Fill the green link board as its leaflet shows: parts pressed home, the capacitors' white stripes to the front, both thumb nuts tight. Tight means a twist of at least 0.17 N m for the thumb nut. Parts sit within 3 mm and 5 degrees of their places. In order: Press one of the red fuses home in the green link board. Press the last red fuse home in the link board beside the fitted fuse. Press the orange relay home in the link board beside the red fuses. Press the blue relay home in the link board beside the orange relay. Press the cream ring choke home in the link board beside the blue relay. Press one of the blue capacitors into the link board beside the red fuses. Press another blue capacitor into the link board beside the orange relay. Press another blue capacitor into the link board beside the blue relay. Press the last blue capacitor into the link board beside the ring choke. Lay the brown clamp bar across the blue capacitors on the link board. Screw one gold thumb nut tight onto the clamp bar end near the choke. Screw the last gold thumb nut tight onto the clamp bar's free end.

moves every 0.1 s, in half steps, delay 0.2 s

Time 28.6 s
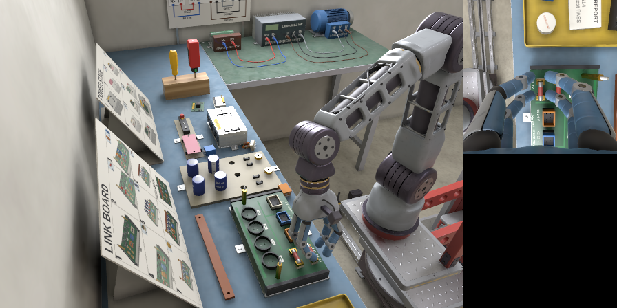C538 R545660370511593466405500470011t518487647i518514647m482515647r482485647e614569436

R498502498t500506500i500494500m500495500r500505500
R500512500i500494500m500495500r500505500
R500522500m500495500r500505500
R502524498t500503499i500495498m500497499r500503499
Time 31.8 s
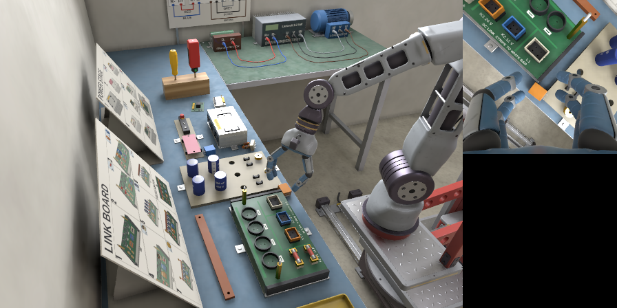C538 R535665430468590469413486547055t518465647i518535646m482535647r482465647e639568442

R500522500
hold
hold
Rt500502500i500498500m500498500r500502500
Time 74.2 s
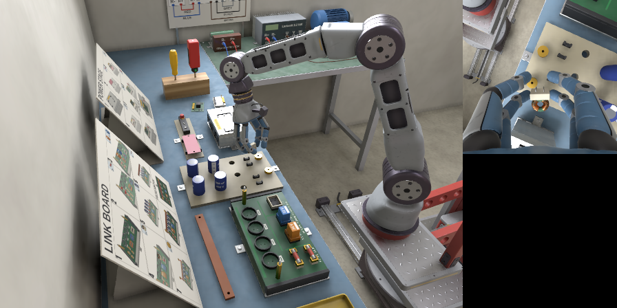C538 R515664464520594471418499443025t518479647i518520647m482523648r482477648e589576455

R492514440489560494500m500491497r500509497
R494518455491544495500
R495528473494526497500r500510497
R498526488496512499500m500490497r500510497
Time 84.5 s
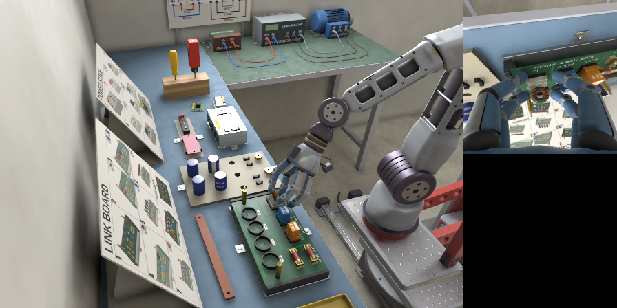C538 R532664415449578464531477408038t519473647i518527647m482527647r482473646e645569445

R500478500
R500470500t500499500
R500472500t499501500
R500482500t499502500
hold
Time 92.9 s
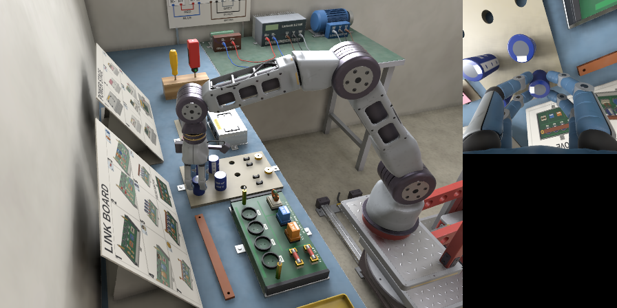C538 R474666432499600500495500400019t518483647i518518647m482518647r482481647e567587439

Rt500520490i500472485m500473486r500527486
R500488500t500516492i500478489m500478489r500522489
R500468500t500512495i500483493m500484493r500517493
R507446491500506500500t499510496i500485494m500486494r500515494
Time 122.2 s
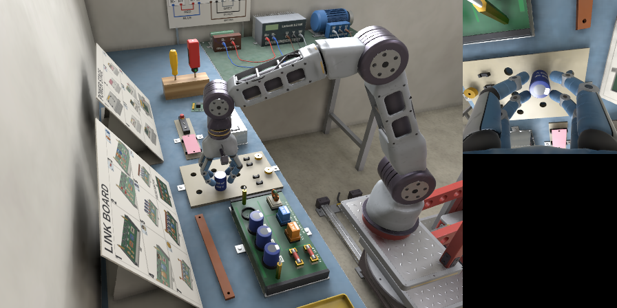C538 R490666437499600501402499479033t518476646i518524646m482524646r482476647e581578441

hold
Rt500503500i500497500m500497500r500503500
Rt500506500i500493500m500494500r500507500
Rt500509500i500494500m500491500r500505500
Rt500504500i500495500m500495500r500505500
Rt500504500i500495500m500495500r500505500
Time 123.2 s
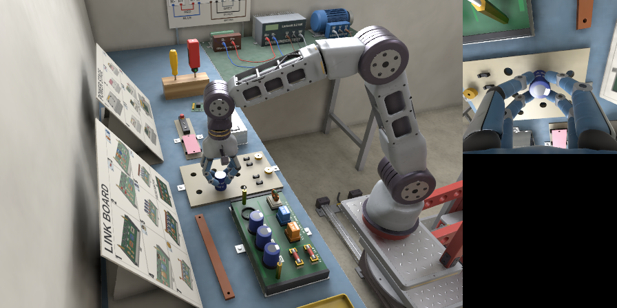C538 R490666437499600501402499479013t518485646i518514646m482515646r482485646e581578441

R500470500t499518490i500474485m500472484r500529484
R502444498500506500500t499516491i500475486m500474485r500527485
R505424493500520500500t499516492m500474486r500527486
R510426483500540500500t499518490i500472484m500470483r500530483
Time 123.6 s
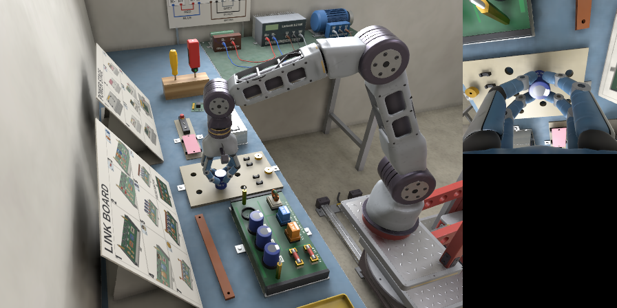C538 R490663437499600501402499479007t519489644i518512645m482513645r482486645e582578441

R515446476500560500500t499521488i500468480m500466479r500534479
R518468470498574500500t499523487i500466478m500464477r500536477
R518478468498582500500m500465477
R520482468500584500500
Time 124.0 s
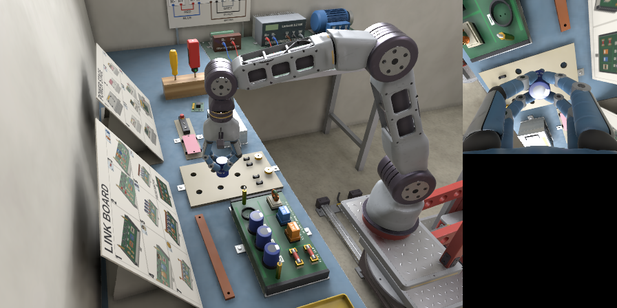C538 R492651434499600501400499504006t520490644i518512645m482512645r482486645e585576440

R521484466500584500500t498521488i500467479m500466478r500535478
R521482466500584500500t498520488i500468480m500466479r500534479
R521484466498584500500
R521484466498584500500t498519489i500469481m500467480r500533480
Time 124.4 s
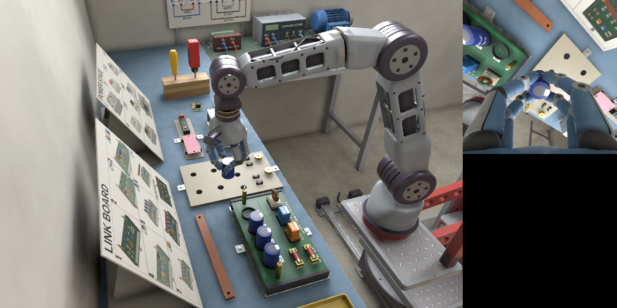C538 R497646426499600500423499564005t520491644i518512645m482512645r482486645e590575438

R520484468498586500500
R520484468500586498500
R521482466500584498500
R521482466500584500500
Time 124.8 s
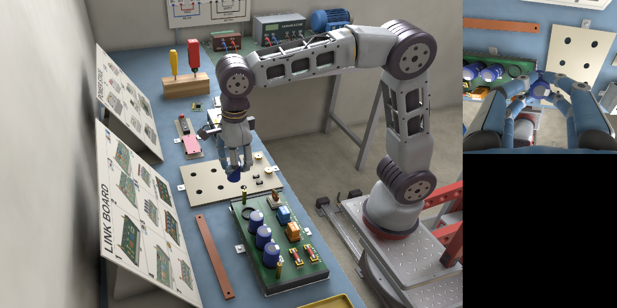C538 R500643421499600499464500593005t520491644i518512645m482512645r482486645e593574437

R521482466500584500500
R520484468500584498500
R521484466498584498500
R520492468498582500500
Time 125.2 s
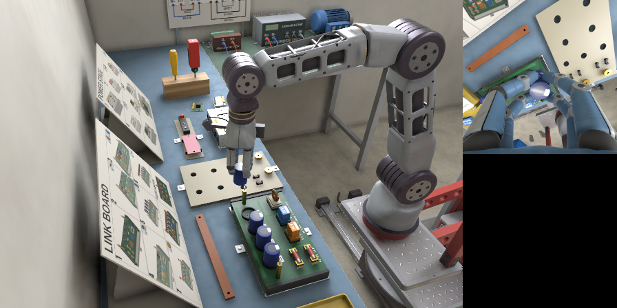C538 R504640414499600499522501597005t520491644i518512645m482512645r482486645e596573436

R518510470500576500500
R515540478500562500500
R510570485500542500500
R505580493500522500500
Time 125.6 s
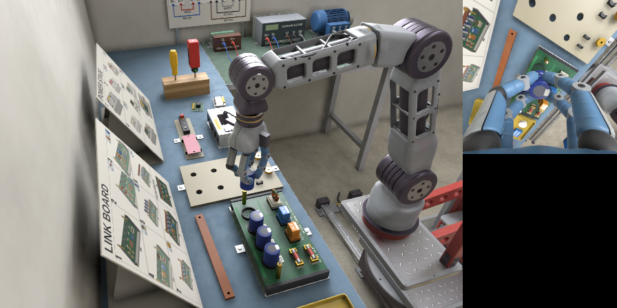C538 R508639407500600499571501570005t520491644i518512645m482512645r482486645e598572435

R503572496
R502546500500502500500
hold
hold
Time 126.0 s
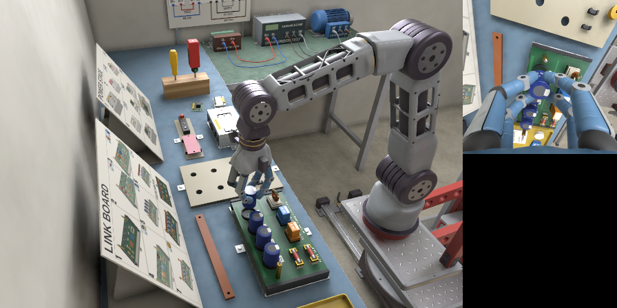C538 R510653405500600499584501555005t520491644i518512645m482512645r482486645e598572434

hold
R498512500500496500500
R496524499498494498500
R496532499
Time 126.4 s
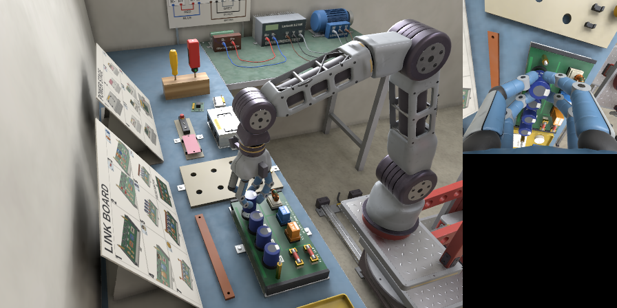C538 R510656405500600499584501555005t520491644i518512645m482512645r482486645e597573434

R500528500500498500500
R500530500
R500538500t499520489i500467480m500466479r500535479
R498538502t499521488i500464477m500463476r500537477
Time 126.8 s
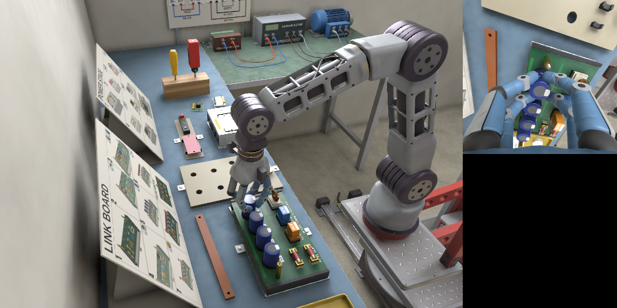C538 R510660405500600498582501557005t520491643i518512644m482513645r482487645e596573433

R498536502t498521488i500462476m500461474r500538476
R496534501i500462475m500461473r500538475
Rt497515490i500464477m500463476r500536477
Rt497514491i500466479m500465478r500534479
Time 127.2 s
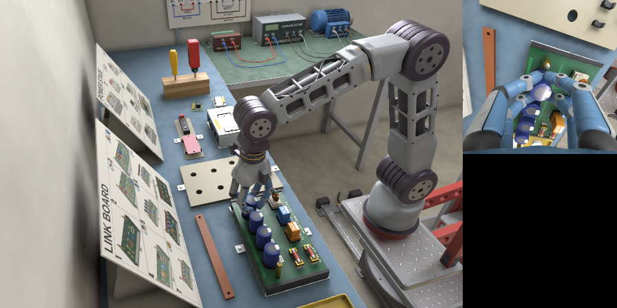C538 R510661405499600498582502557000t521497641i518513644m482513645r482487644e596573433

R494536501t497512492i500468481m500467480r500533481
R494540501t497512493
R494542501t497513492i500466480m500465479r500534480
Rt497516491i500463477m500461475r500537477
Rt497516490i500462475m500461474r500538476
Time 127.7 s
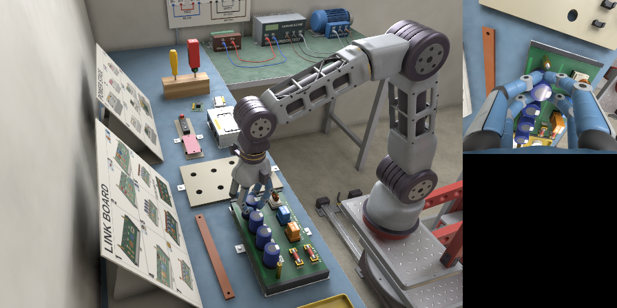C538 R510661405499600498582501557000t521497640i518513644m482513644r482487644e596573433

hold
Ri500462476
Rm500461475
R492530503
R490518503501500496500
R488506502501502494500
R488492502
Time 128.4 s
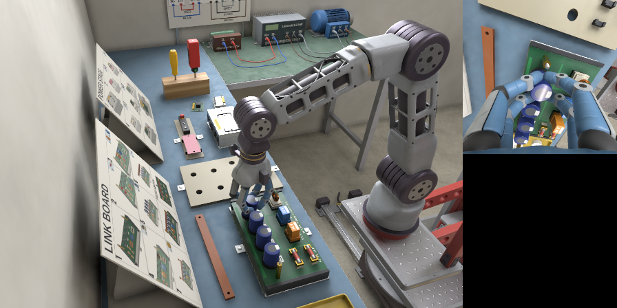C538 R510661405500600498582501557000t521498640i518513644m482513644r482487644e596573433

R488484502500500498500t497515490i500463476m500463476r500537476
R494478503500500498500t497514491i500466478m500466478r500537477
R498482502t497511493i500470481m500469481r500534480
Rt497509495i500472484m500472484r500532483
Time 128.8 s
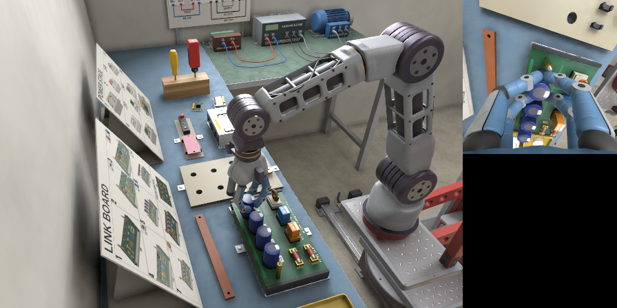C538 R509659406503600498583499556000t521498640i518511644m482511644r482485645e594574433

R500498498t497508496i500474486m500474486r500530485
Rt497507497i500476487m500475487r500528486
Rt497506497i500478488m500477488r500526487
Rt497504498i500480490m500480490r500524489
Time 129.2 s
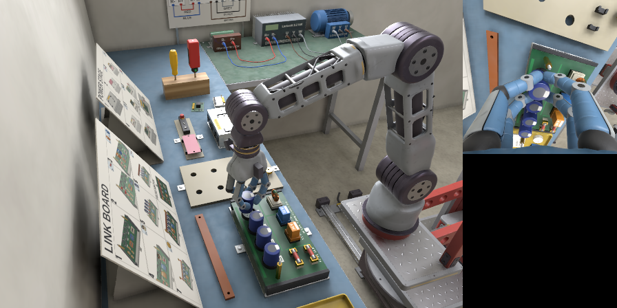C538 R508657405503600498583498556000t521497641i518511644m482511644r482485645e594574433

Rt497501500i500485493m500484493r500519492
R504500503498496502500t497500500i500487494m500486494r500517493
R508502503496492503500t497499500i500489495m500488495r500515494
R508510503t497497501i500492497m500491496r500513495
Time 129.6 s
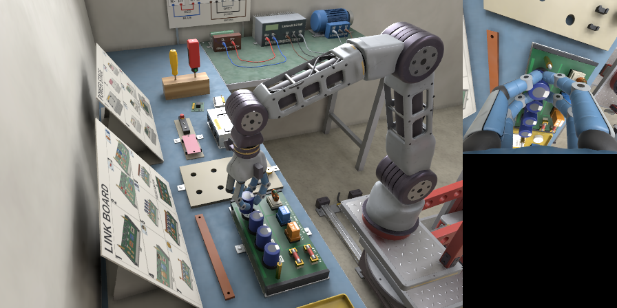C538 R508657405503600498583498556000t521496642i518510644m482511645r482485645e594574433

R504522501i500493497m500492496r500512495
R500528500m500491496r500513495
R500528500
R500534500500500500500t497501500i500489495m500487494r500518493
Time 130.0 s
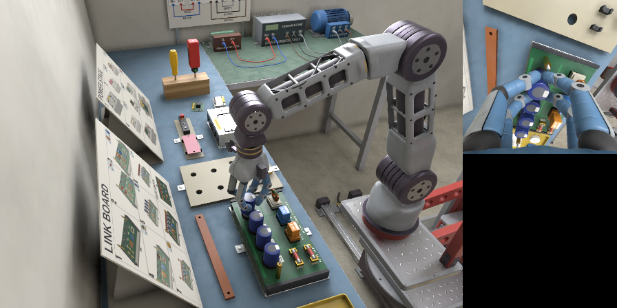C538 R509659406502600496581501559000t521495642i518510644m482511645r482484646e595573434

R500542500t497506497i500482491m500480490r500525489
R500542500t497511494i500473485m500471484r500533483
Rt497515491i500467479m500465478r500538477
Rt497517490i500465477m500463476r500540475
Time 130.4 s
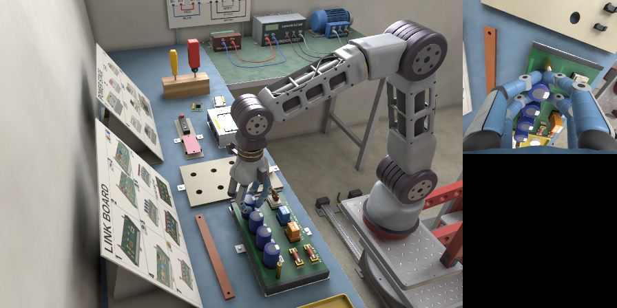C538 R509661406500600496580502559000t521496641i518511644m482512644r482485645e595573434

Ri500464476r500541474
hold
R500542502
R498548502
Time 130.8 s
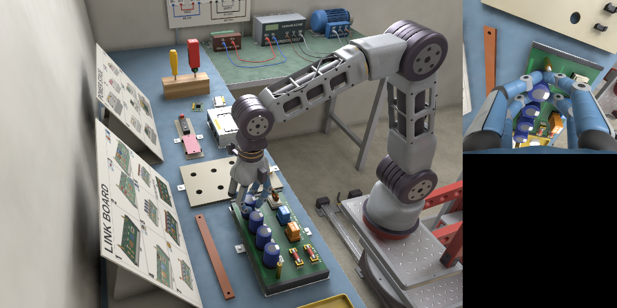C538 R509661406500600496580502560000t521497640i518511643m482510643r482485644e595573434

R498550502
Rt497512493i500465477m500467478r500540475
R496540501500500498500t496509495i500466478m500469480r500538477
Rt496508496i500466479m500470482r500537478
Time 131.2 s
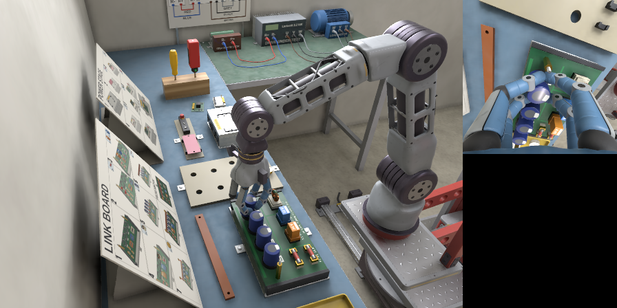C538 R510662405501600496580502559000t522502637i518511643m482508642r482485644e595573434

hold
R496538501i500467479r500537479
R496530501
R496518501t496507496i500468480m500471483r500536480
R496508501t496507497i500469481m500472484r500535481
R496500501
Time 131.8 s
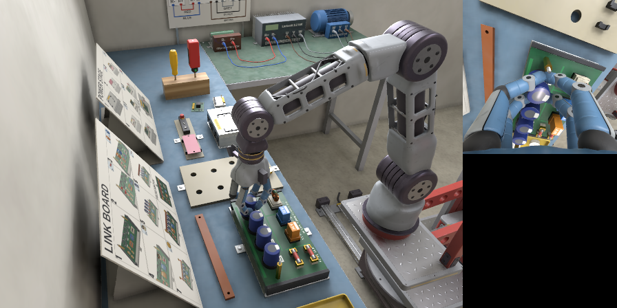C538 R510662405501600496580502559000t522502638i518510643m482508642r482485644e595573434

R498498502t496506497i500471483m500474485r500534482
Rt496505497i500474485m500476487r500531484
Rt496502499i500478488m500480490r500528487
Rt496500500i500482490m500484492r500524489
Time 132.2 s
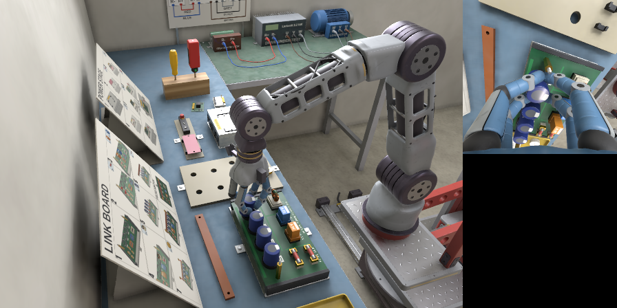C538 R509661406501600496580501559000t522500639i518510644m482507642r482485645e595573434

Rt496498501i500484492m500486494r500522491
Rt498497502i500487494m500489495r500519492
Rt498490504i500498498m500499499r500509497
Rt498481507i500510502m500511503r500497501
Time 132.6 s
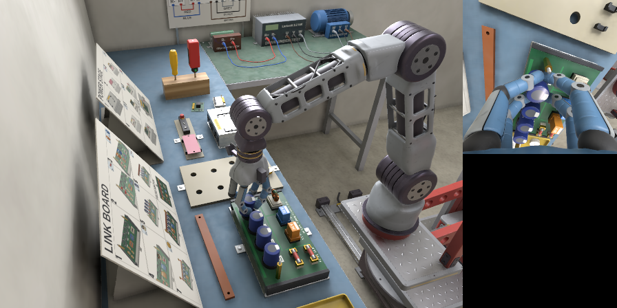C538 R509661406501600496580501559000t522499640i518509644m482508643r482484645e595573434

Rt498478506i500514502m500516503r500492501
Rt498475507i500514503m500516503r500492501
Rt497476506i500508501m500508501r500496500
Rt497479505i500503501
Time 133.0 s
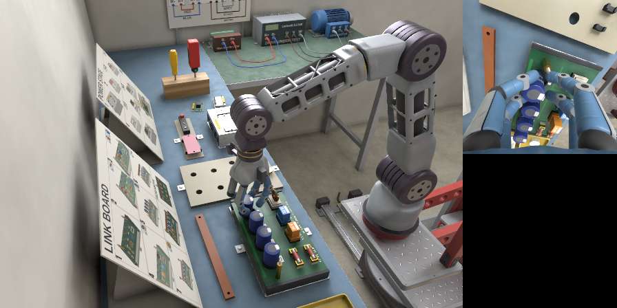C538 R509661406501600496580501559019t522486643i518521646m482522646r482473647e595573434

Rt496482503r500504499
Rr500507499
Rt496501500i500492497m500493498r500510497
Rt497515496i500478492m500479493r500523493
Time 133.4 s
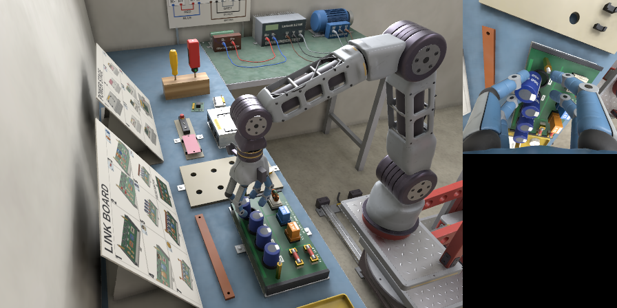C538 R509661406501600496581501559033t521476646i518525647m482524646r482470647e595573434

Rt497528490i500466483m500466484r500534485
Rt498528488i500468483m500468483r500531485
Rt498516493i500481491m500489495r500516493
Rt497509497i500489496m500500501r500505499
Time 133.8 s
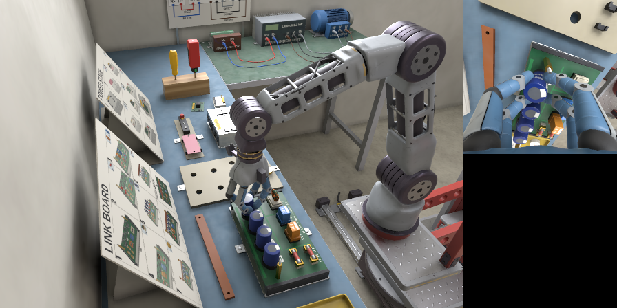C538 R509662406501600496580501559013t521484644i518512643m482505640r482488642e595573434

Rt497501500i500498500m500509504r500495502
Rt497498500i500502501m500514505r500490503
Rt498498500i500504501r500489503
Rt498498500
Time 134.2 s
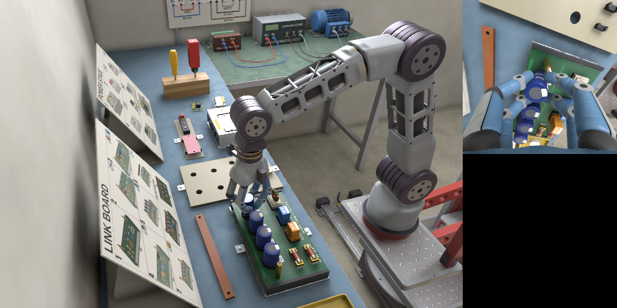C538 R509661406501600496580501559014t520483645i518513644m482510643r482487643e595573434

Ri500504501
Ri500503501r500493502
Rt498499500i500503501m500502500r500493502
Rt498499501i500503501m500502501r500493502
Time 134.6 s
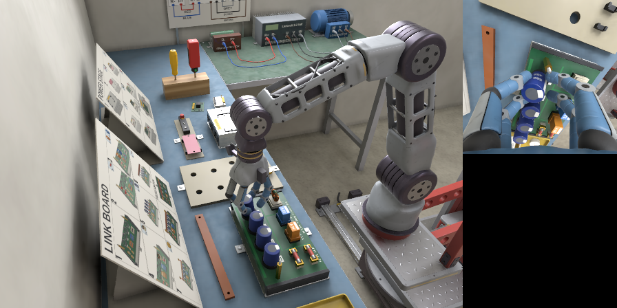C538 R509661406501600496580501559022t520480645i518518645m482519645r482482644e595573434

Rt498498501i500503501r500496502
Rt500497501i500505501m500504501
hold
hold
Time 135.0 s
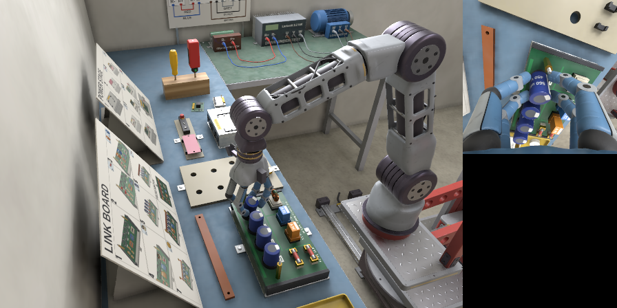C538 R509662406501600496580501559028t518478646i518521646m482522646r482476646e595573434

hold
hold
hold
R500478500t500497500i500503500m500502500r500498500
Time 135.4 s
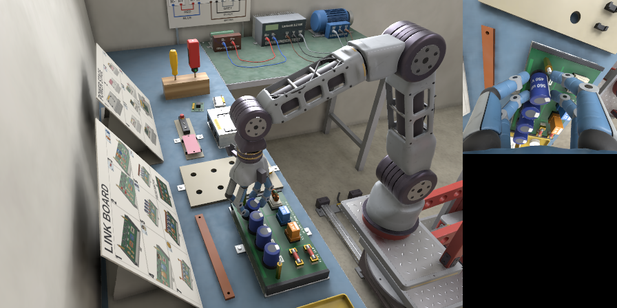C538 R509662406502600496580501559032t519476647i518524646m482524646r482476647e595573434

R500454500500496500500
R500432500500482502500m500502500
R500432498500466502500
R500452498500444502500
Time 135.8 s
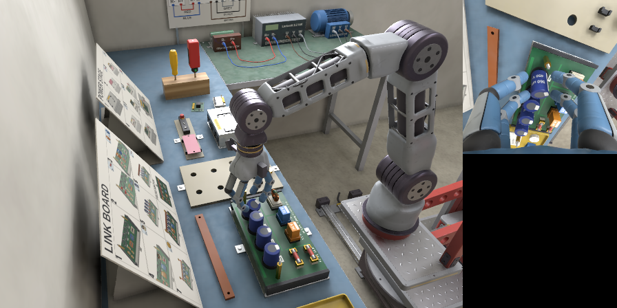C538 R509656406501600496579501561037t519474647i518526646m482526647r482474647e596573434

R500484498500426502500
R503504496500414502500
R503508496500410502500
R503508496500408502500
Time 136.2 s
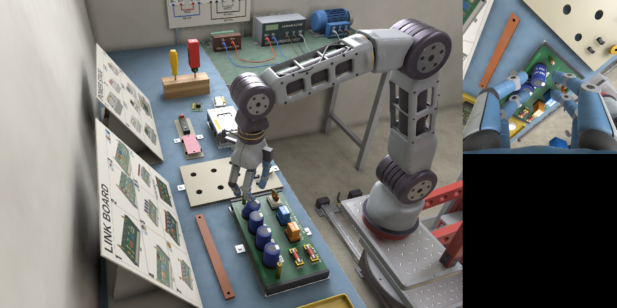C538 R510648405501600497547502588037t519473647i518527646m482526647r482474647e598572434

R502510498500410502500
R502510498499410504500
R502510498500410502500
R503508496500408502500
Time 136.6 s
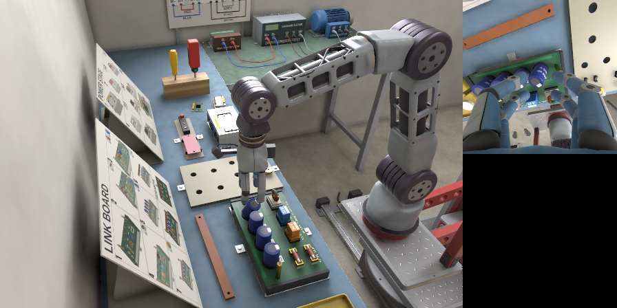C538 R510650405501600498486502599037t519473647i518527646m482527647r482474647e598572434

R501510496500408502500
R502508498500410502500
R502508498500410502500
R503508496500410502500
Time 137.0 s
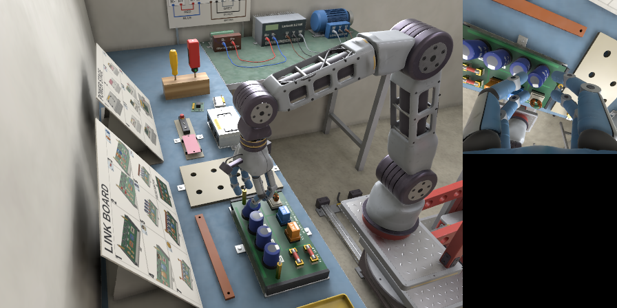C538 R510652404500600499424501565037t519473647i518527646m482527647r482474647e598572434

R503510496500410502500
R503510496502410500500
R502510498502414500500
R500512498500428500500
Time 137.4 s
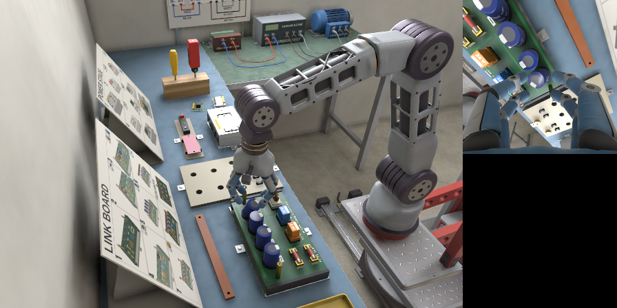C538 R511653404499600499401499516037t519473647i518527646m482527647r482474647e598572434

R500518498500448500500
R500528498500470500500
R502536500
R502526502
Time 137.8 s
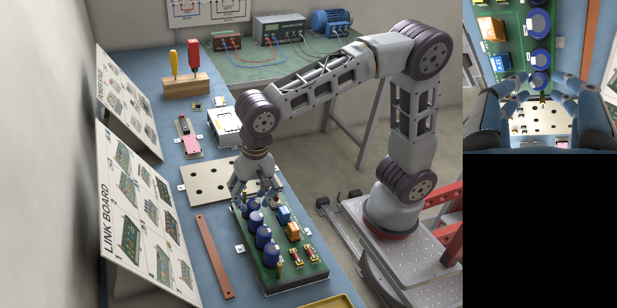C538 R511656403499600500404499471037t519473647i518527646m482527647r482474647e598572433

R500512500500500500500
hold
hold
R500498500
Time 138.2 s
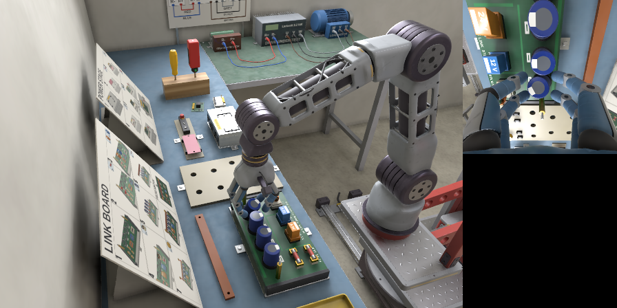C538 R511661403499600500405499468037t519473647i518527646m482527647r482474647e597573433

Rt500504500i500497500m500497500r500504500
Rt500505500i500496500m500495500r500505500
Rt500505500i500496500m500495500r500505500
Rt500504500i500496500m500495500r500504500
Rt500503499i500496499m500496499r500505499
Rt500513495i500482494m500481493r500519493
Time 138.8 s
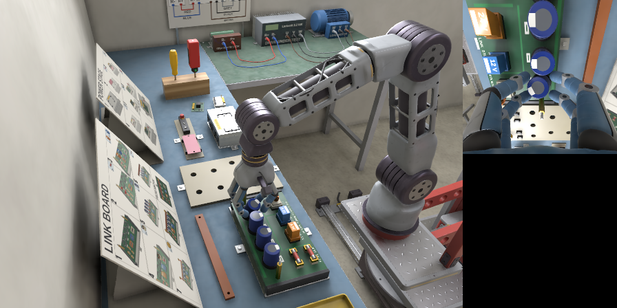C538 R511661403499600500405499468028t519479647i518523646m482522647r482479647e597573433

Rt500522490i500469486m500469485r500531485
Rt500497502i500503502m500503502r500495502
R498498502500494500500t499494503m500504502r500493502
R495496505500480500500t499493503i500507503m500505502r500492503
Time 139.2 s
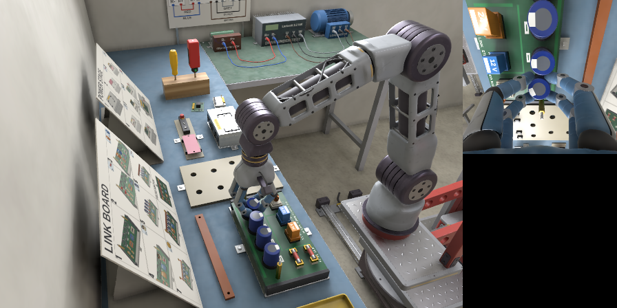C538 R511661403499600500405499468012t519486644i518514644m482516645r482486645e597573433

R492496511500472500500t499495501m500504501r500494502
R490496511500468500500t500499500i500501500m500501500r500499500
R493496509500474500500t500502499r500502499
hold
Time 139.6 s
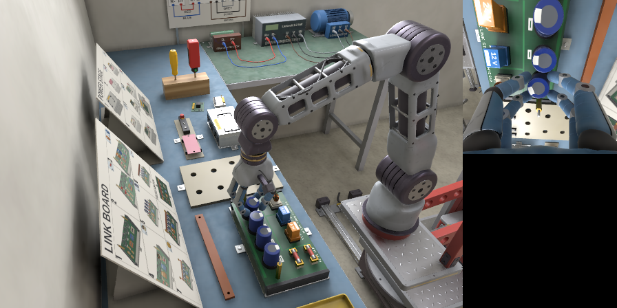C538 R510660405499600500410499456027t518478647i518521647m482521647r482478648e596573433

R498498502i500499500m500499500
hold
hold
Ri500498499
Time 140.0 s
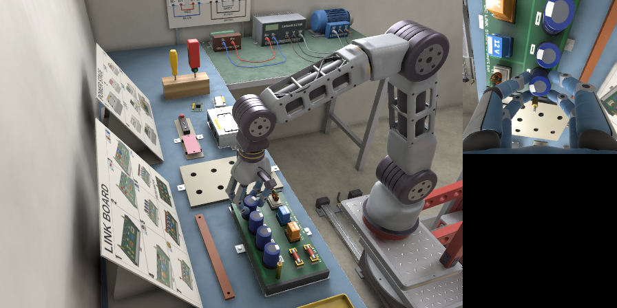C538 R509660405499600500415499448026t518480647i518521647m482520647r482480647e596573433

Rm500499500
Rm500495500r500504500
Ri500499500r500505500
Rr500505500
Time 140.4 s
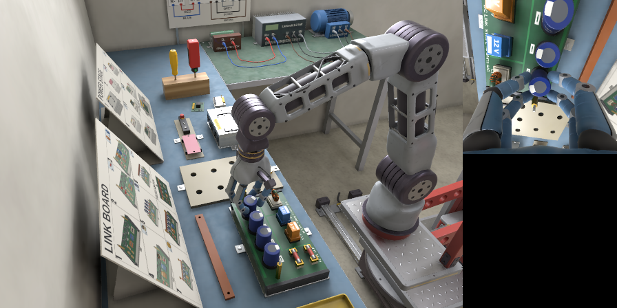C538 R509659405499600500415499448025t518480647i518520647m482519647r482480647e596573433

Rt500511496i500485495m500486494r500513495
Rt500517493i500476490m500479489r500520490
Rt500515494i500479491m500483491r500516492
R500496500t500518492i500475488m500486493r500514493
